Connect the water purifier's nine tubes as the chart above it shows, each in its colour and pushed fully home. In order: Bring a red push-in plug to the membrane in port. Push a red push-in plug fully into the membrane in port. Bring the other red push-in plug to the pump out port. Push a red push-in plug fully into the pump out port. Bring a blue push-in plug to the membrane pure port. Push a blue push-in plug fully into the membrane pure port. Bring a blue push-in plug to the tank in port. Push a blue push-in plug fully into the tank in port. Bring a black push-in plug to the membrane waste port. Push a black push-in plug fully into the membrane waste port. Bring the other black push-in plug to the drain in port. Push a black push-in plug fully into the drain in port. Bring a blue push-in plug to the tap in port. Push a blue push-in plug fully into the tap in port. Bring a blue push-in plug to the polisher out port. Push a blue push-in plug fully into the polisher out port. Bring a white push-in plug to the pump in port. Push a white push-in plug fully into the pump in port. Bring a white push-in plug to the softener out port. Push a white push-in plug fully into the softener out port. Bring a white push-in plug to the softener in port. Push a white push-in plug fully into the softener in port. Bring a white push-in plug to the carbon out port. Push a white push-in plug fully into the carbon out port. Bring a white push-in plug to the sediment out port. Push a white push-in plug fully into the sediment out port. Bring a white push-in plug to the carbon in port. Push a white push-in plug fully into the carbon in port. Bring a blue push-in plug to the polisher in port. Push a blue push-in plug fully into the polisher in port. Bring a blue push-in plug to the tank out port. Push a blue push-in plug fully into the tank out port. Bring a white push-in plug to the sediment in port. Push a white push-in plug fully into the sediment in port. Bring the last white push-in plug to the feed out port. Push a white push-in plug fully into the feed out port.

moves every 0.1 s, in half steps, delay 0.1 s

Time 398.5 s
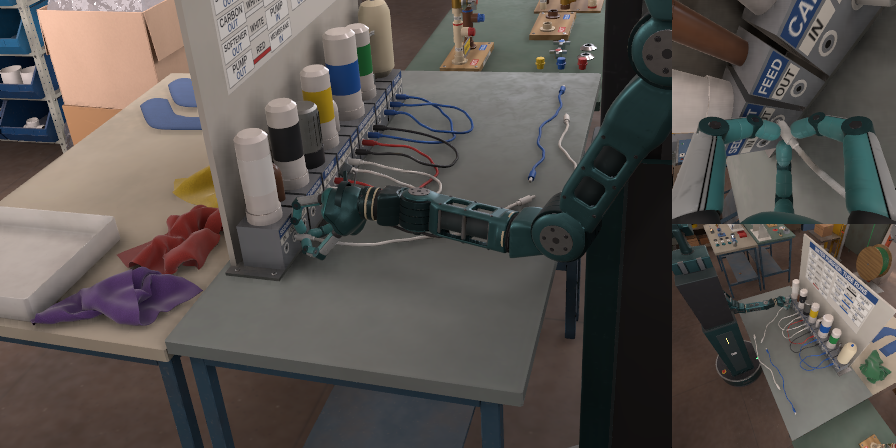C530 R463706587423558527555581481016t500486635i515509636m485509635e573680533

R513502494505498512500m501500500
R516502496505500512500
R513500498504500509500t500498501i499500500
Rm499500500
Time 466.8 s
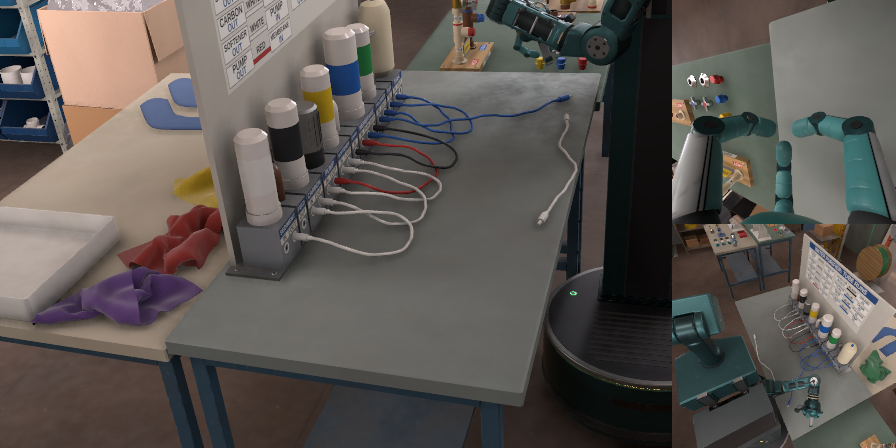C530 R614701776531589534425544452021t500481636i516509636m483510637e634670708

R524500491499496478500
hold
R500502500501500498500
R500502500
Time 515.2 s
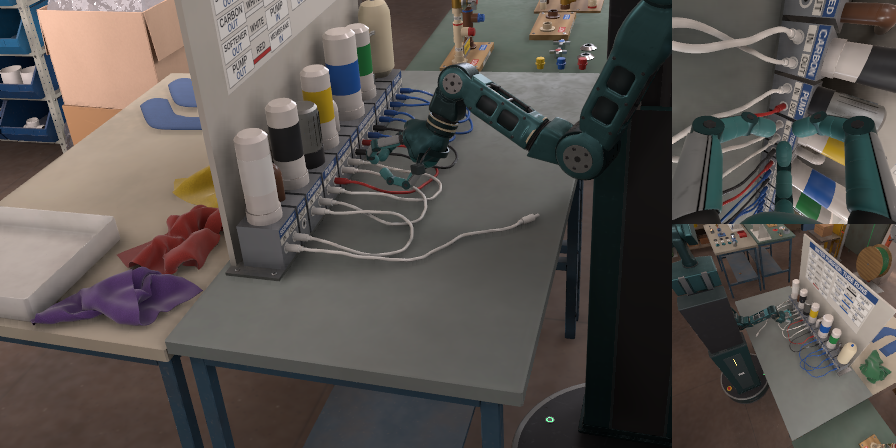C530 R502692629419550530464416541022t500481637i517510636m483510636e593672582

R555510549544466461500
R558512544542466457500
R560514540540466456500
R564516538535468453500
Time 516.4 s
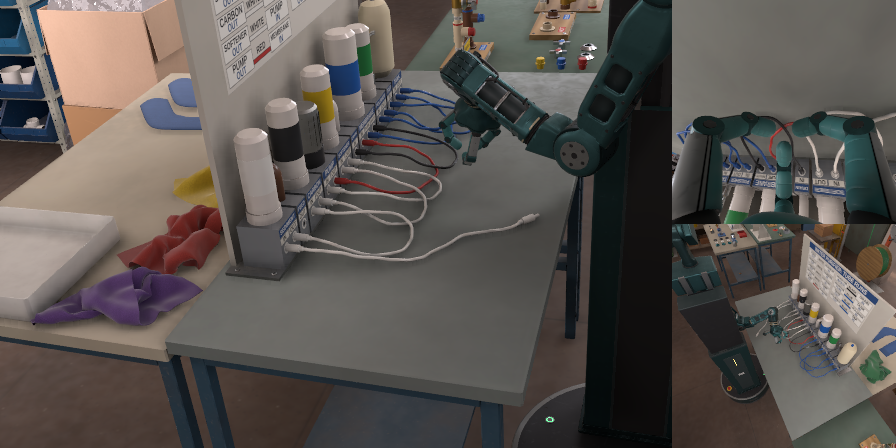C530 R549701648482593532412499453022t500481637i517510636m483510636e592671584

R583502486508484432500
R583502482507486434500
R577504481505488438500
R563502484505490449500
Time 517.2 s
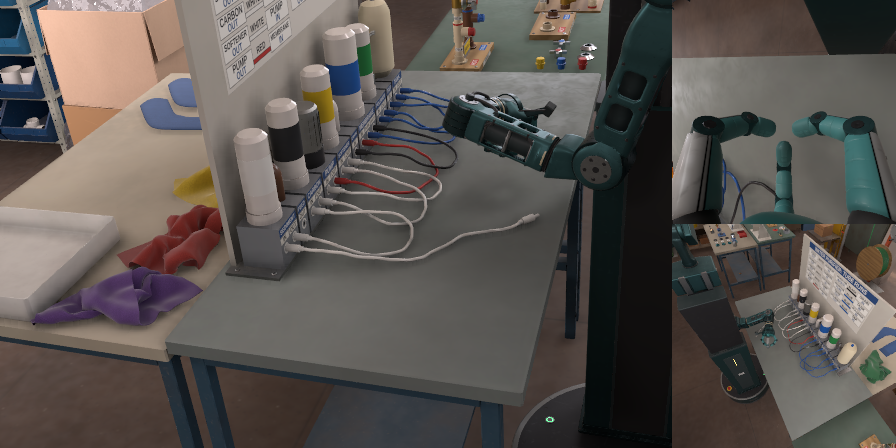C530 R577701643541582539441557443022t500481637i517510636m483510636e598674576

R499500502500500500500
B501500500
B507500500
B520500500
B535500500
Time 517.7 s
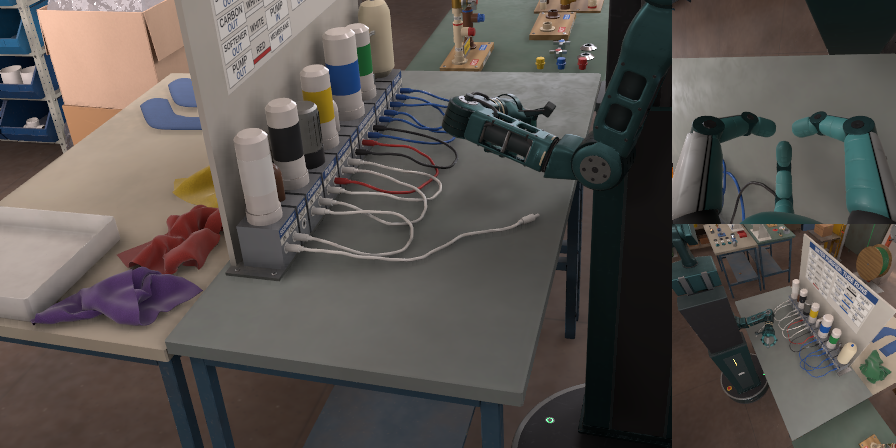C530 R577701642541582539441557443022t500481637i517510636m483510636e598674575

B547500500
B555500500
B560500500
B561500500
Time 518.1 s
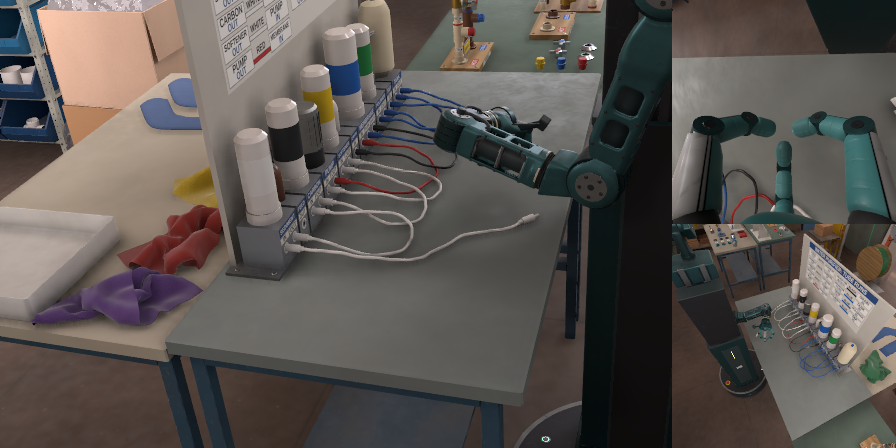C530 R570701625541582539441557443022t500481637i517510636m483510636e591674558

R502500501 B559500500
B552500500
B542500500
B529500500
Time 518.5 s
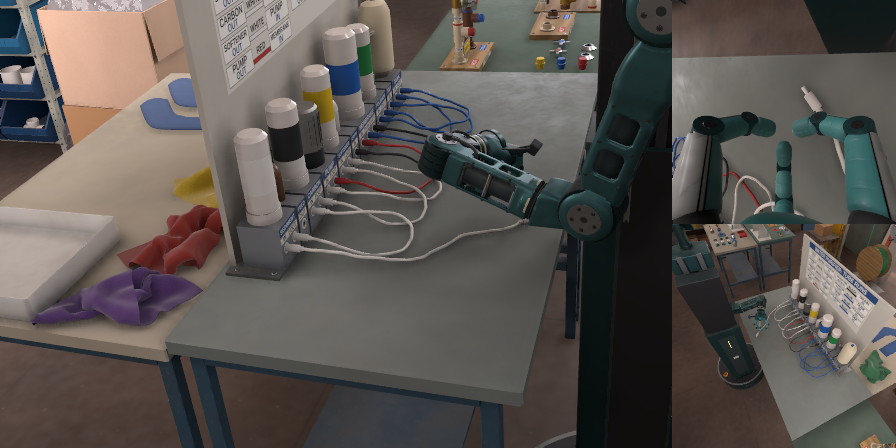C530 R562701601541582540441557443022t500481637i517510636m483510636e583674534

B515500500
hold
hold
hold
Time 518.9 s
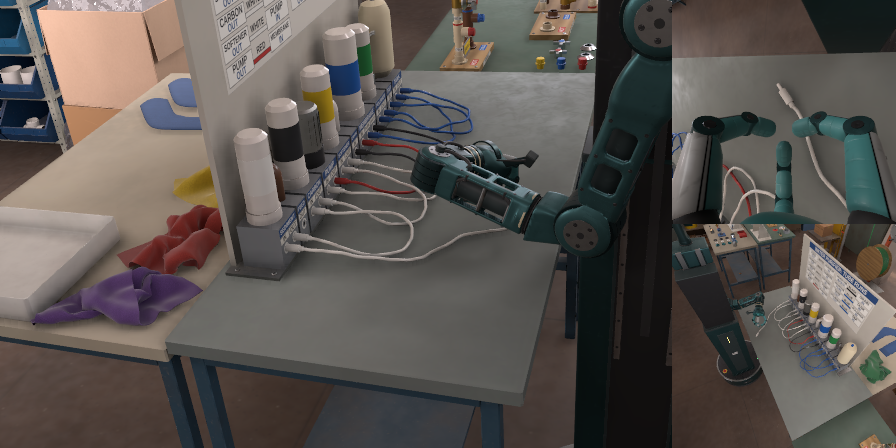C530 R559701593541582540441557443022t500481637i517510636m483510636e580674527

hold
hold
R517510503500510500500
R534524513500520500500
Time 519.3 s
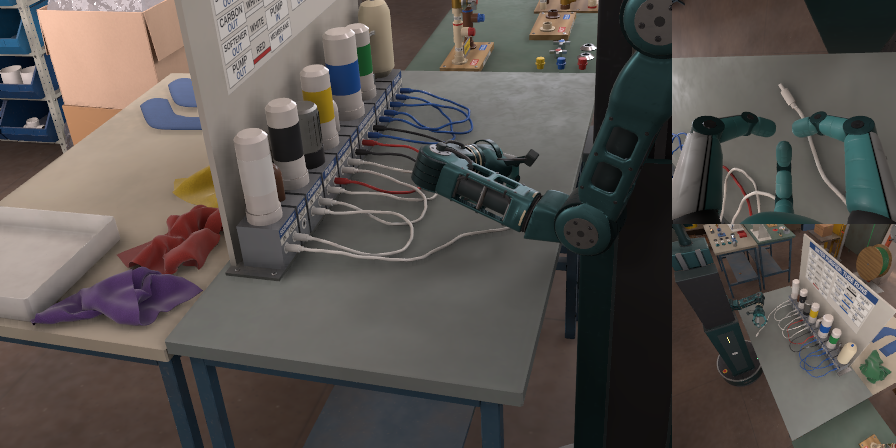C530 R559701594541582539441557443022t500481637i517510636m483510636e580674527

R543536518500524500500
R540540515501524498500
R530538508501518498500
R519534504500510500500
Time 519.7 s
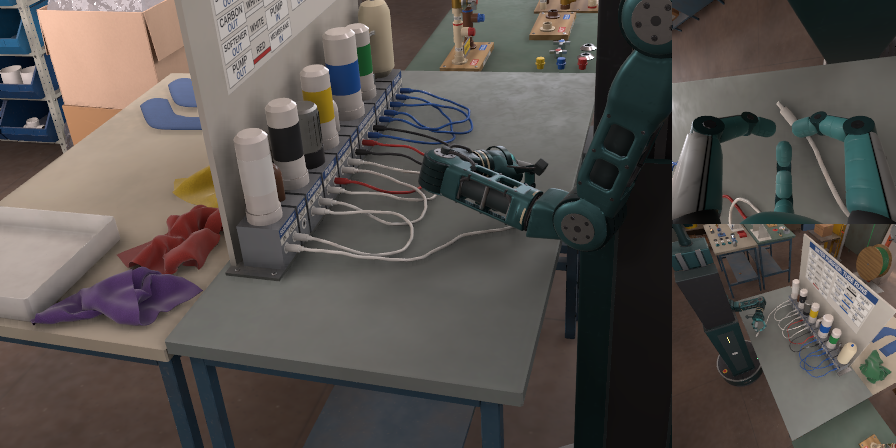C530 R567708597547582533433557453022t500481637i517510636m483510636e580674530

R510530503500504500500
R506526501500502500500
R502516501
hold
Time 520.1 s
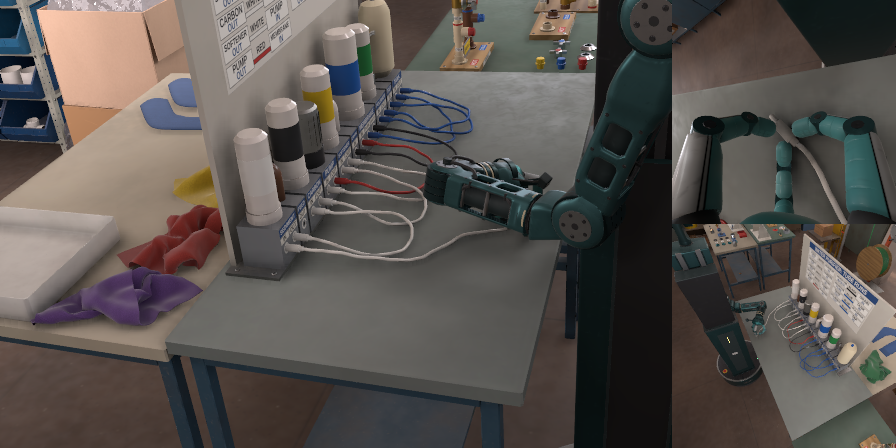C530 R570714598549582530430558457021t500481637i516509636m484509636e580674531

R501508498i500500501
hold
hold
R502508501
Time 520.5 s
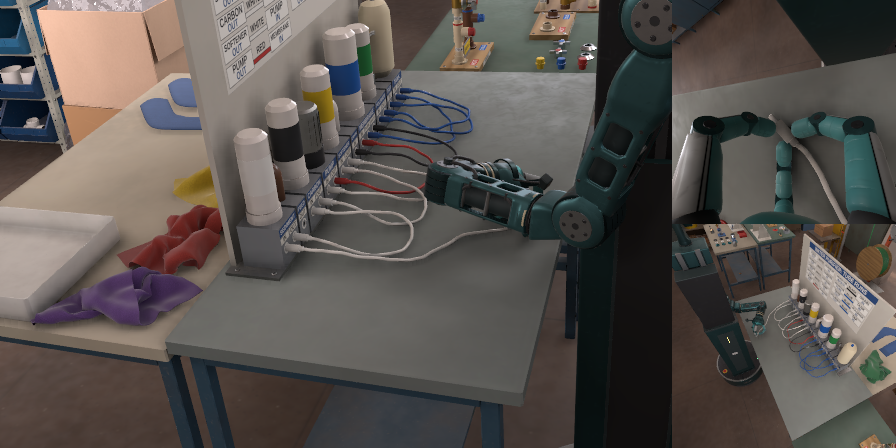C530 R570714598548582530430557457021t500481637i516509636m484509636e580674531

R503508502i501500502
hold
Rm499500501
hold
hold
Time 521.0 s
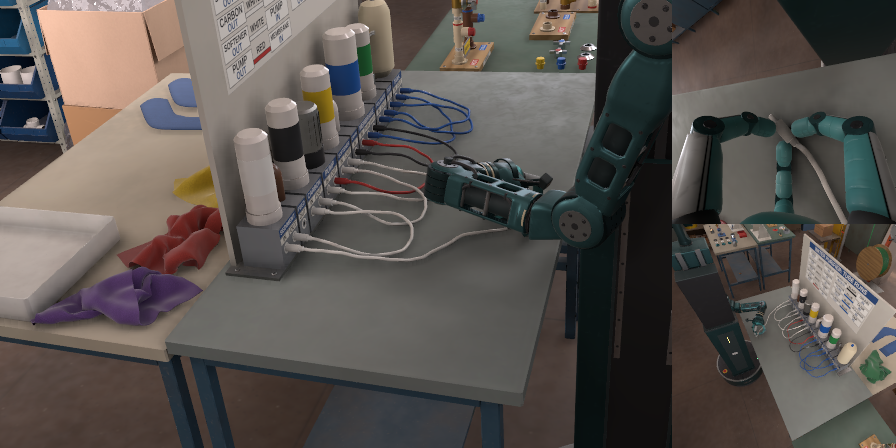C530 R570714598548582530430557457021t500481637i516509637m484509636e580674531

R504508500t500505500i496498500m504498501
hold
Rt500505500i495497500
Rt500501499i498499498m502499498
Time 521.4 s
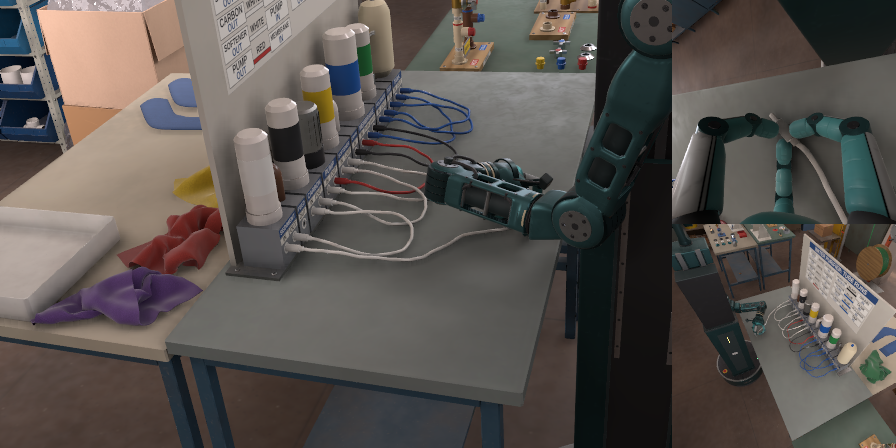C530 R570714598548582530430557457014t500485637i514508637m486508637e580674531

Rt500505495i491495492m509495492
Rt500511491i483490485m517490485
Rt500514489i478487480m522487480
Rt500510493i477487478m523487478
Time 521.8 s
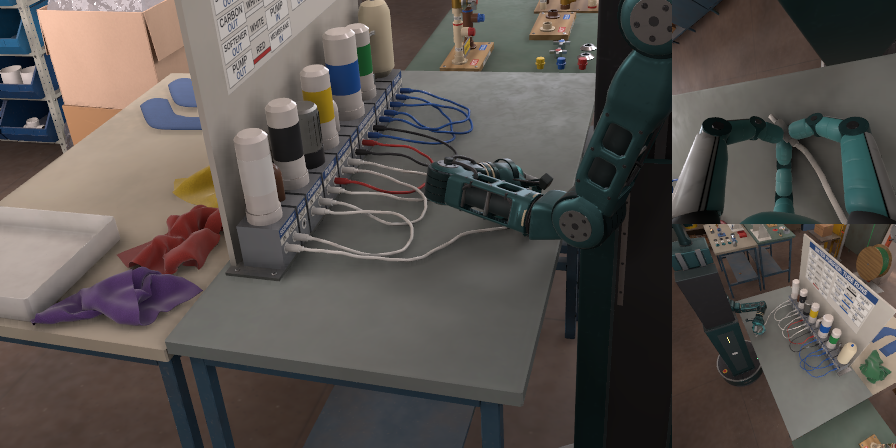C530 R570714598548582530430557457011t500490632i513508636m487508636e580674531

R503498499t500503501
R503480499t500499504i480488482m520488482
R502462501t500496506i483490485m517490485
R500456500t500495507i485491488m515491488
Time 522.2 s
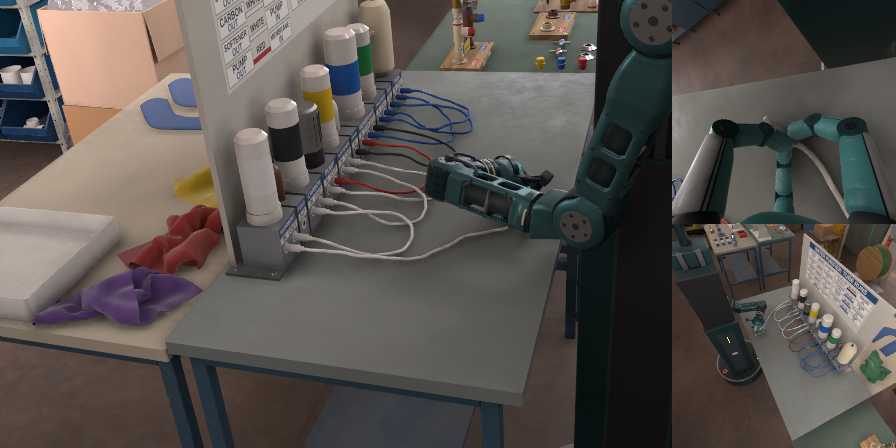C530 R570712598549582530430557457002t500500624i512507635m488507635e581674531

R500466500t500493507i487492489m513492489
R501484498t500493507i488493490m512493490
Rt500493507i489494491m511494491
R500500500
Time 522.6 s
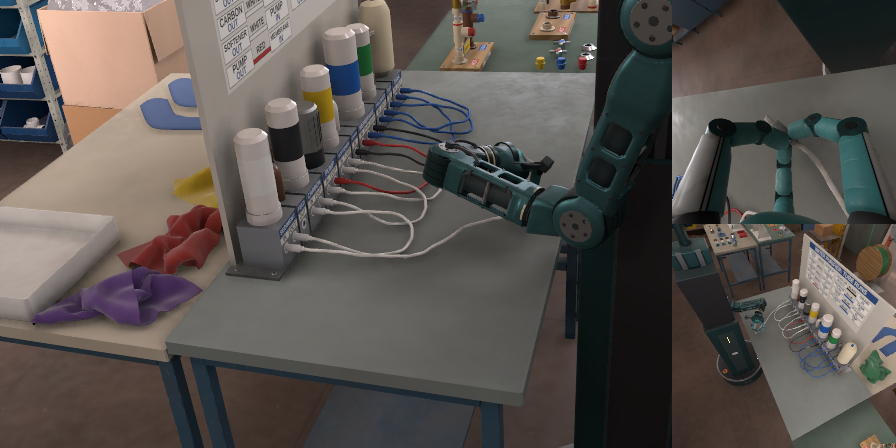C530 R570706598549582530430557457005t500496626i512507636m488507636e581674531

Rt500498504i486492488m513492488
Rt500500503i485491487m515491487
Rt500501502i484491486m516491486
R491496504503492499500
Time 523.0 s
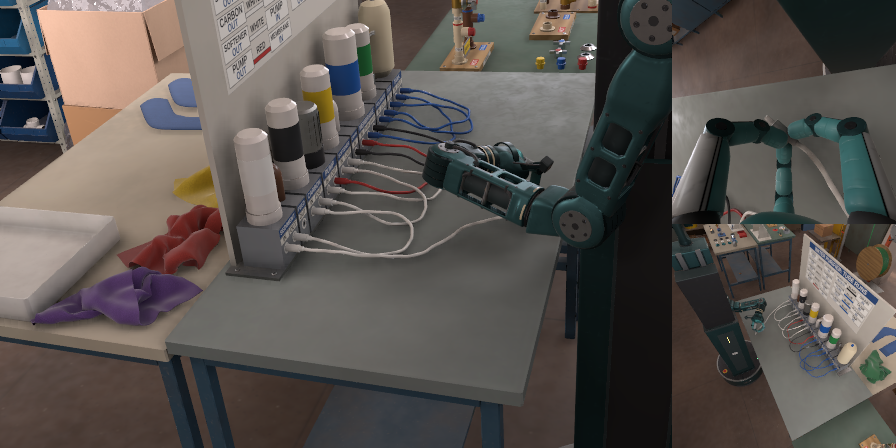C530 R570706598549582530430557457006t500495627i512507636m488507636e581674531

R475490506504482500500
R457486509505468499500m515491487
R442484512508456498500t500499503i485491487
R434486514511450497500
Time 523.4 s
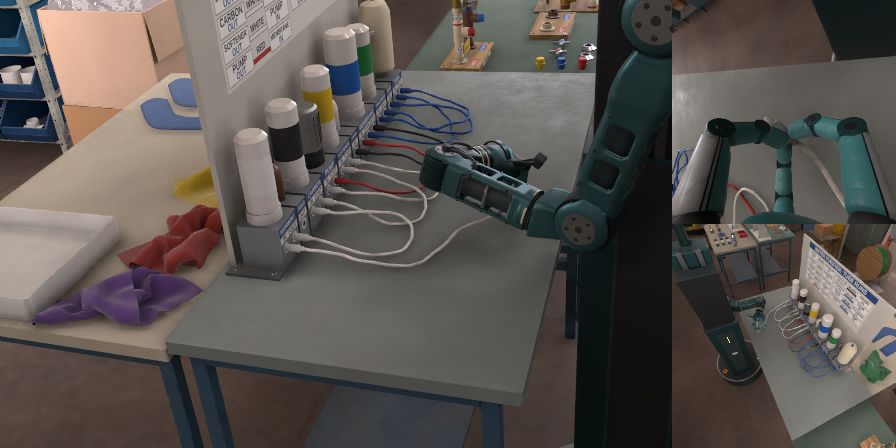C530 R564704600544580541439560448006t500495627i512507636m488507636e581674529

R429492514512448500500
R429496514512446500500
R429498514512446503500
R430500512511446504500
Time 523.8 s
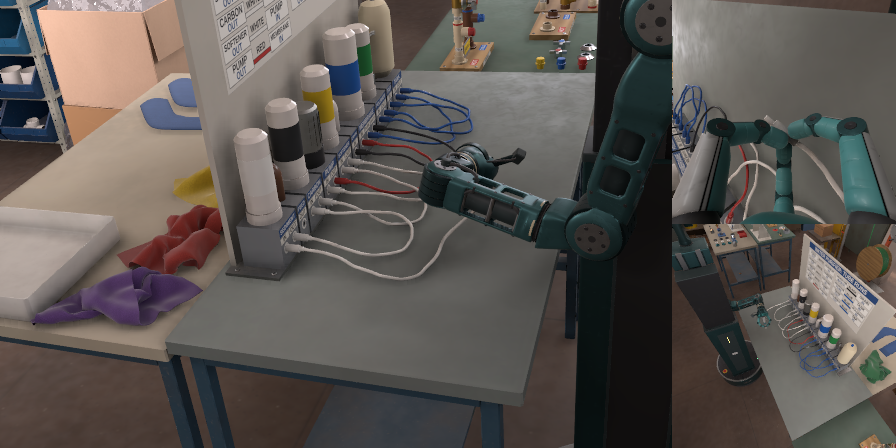C530 R548702603525576561463565434006t500495627i512507636m488507636e583675524

R428500511511446504500
R429498509513448505500
R429498509513448505500
R430498507513446505500
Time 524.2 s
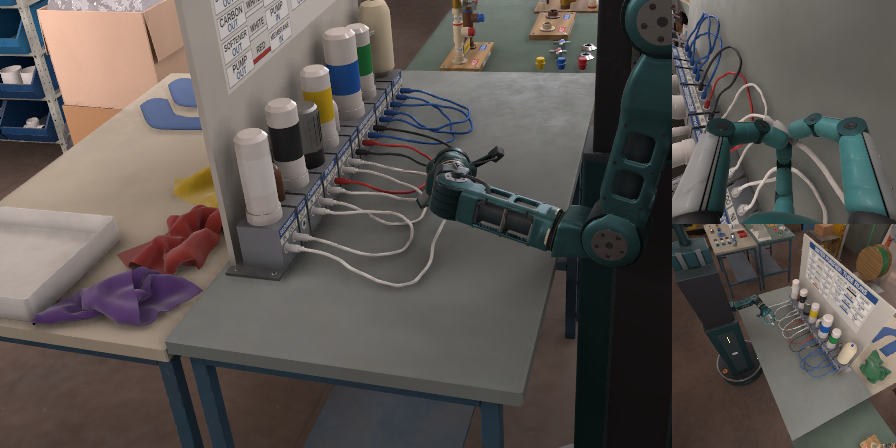C530 R532701606497570571488570430006t500495627i512507636m488507636e588677521

R430498507514446508500
R431498506513448510500
R433496502512448512500
R434496501509448512500
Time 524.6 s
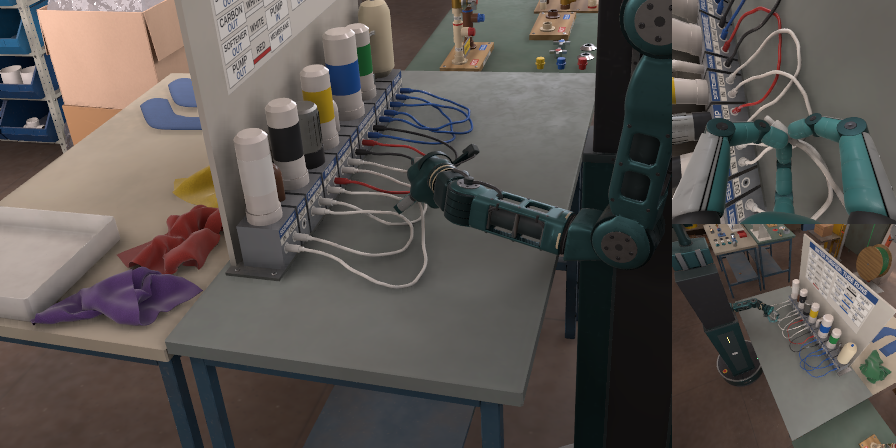C530 R516701607467563570510577437006t500495627i512507636m488507636e592677520

R437496497506446513500
R446496493501452510500
R459500490497462505500
R467496492497468505500
